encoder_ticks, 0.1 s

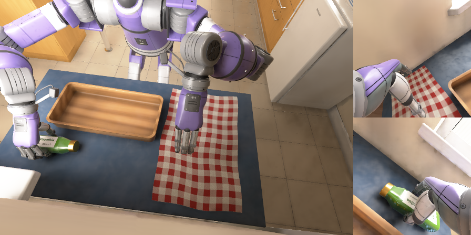R joints 107 52 -66 109 -125 78 -131, 589 -189 28, 0 0 -100, 100 7 0, 45, tips 15 14 125, 21 74 125, 4 74 125, -13 74 121. L joints 113 58 -48 116 68 -98 47, 531 238 151, 0 0 -100, -100 0 0, 96, tips 15 12 123, 21 -106 124, 4 -106 125, -12 -107 122. Torso joints 287. Base. Camera 745 225 597, -49 -1 -87, -12 99 5
3271,2640,1302,3287,629,2941,559,45,15,14,125,21,74,125,4,74,125,-13,74,121,3333,2711,1499,3372,2818,935,2588,96,15,12,123,21,-106,124,4,-106,125,-12,-107,122,287,0,0,2048

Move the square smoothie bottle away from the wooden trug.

3292,2637,1313,3286,648,2963,553,30,16,36,121,21,60,123,4,68,124,-12,72,121,3333,2712,1499,3373,2818,935,2588,96,15,12,123,21,-106,124,4,-106,125,-13,-107,122,287,0,0,2048
